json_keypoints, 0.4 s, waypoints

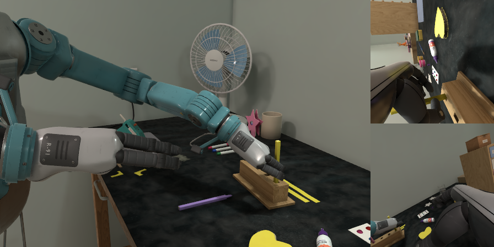R 471 38 228, 17 89 -42, 98 -12 15, 96, tips 15 -12 123, 21 106 124, 4 106 125. L 637 381 72, 57 49 -66, -66 75 -2, 8, tips 18 -30 106, 18 -62 108, 7 -44 71. Camera 685 -344 402, -33 90 -29, 94 35 0
{"right": {"points": [449.5, -68.4, 278.5, 413.6, 45.4, 219.2, 527.4, 31.3, 236.7], "thumb": [15.0, -12.0, 123.1], "index": [21.2, 105.6, 124.3], "middle": [4.0, 106.3, 125.3]}, "left": {"points": [568.0, 322.2, 150.7, 627.8, 391.1, 71.5, 646.2, 369.9, 71.9], "thumb": [17.6, -29.8, 106.4], "index": [17.9, -62.3, 108.2], "middle": [6.7, -43.5, 70.6]}}

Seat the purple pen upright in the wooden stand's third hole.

{"right": {"points": [449.5, -68.7, 278.5, 413.6, 45.2, 219.2, 527.4, 31.0, 236.6]}, "left": {"points": [564.0, 318.5, 153.9, 621.2, 390.4, 74.6, 644.9, 363.2, 75.2], "thumb": [16.6, -24.5, 107.6], "index": [16.8, -68.6, 107.7], "middle": [5.7, -43.2, 73.4]}}
